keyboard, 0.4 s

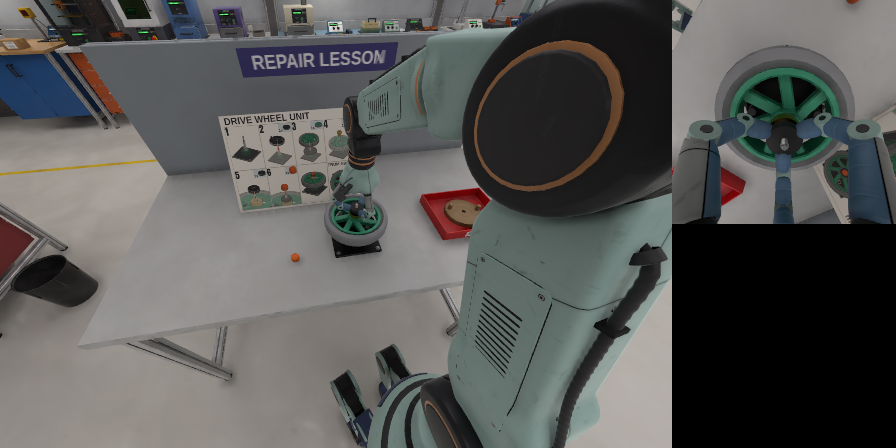R 56 437 434, 0 100 -1, -46 1 89, 29, tips 0 -23 132, 20 11 131, -20 10 131. Base. Camera 556, 0 75 66, 100 0 0

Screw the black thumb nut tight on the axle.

> d1 e51 x15
